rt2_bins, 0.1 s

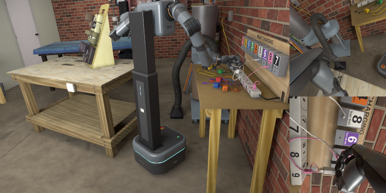R 205 -636 1017, -31 -86 -40, 83 -45 32, 0, tips 17 38 107, 24 52 109, 6 44 69, -13 41 61. L 181 521 1162, -21 -4 -98, -92 34 18, 71, tips 17 13 122, 29 -104 124, 6 -44 75, -13 -40 67. Base. Camera -1113 -1315 1438, 55 74 -39, 78 -62 -8

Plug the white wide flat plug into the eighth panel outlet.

0 133 120 128 125 131 130 255 128 128 128 128 128 128 128 128 128 128 128 128 128 128 128 128 128 128 68 128 128 128 128 128 128 128 128 128 128 128 128 128 128 128
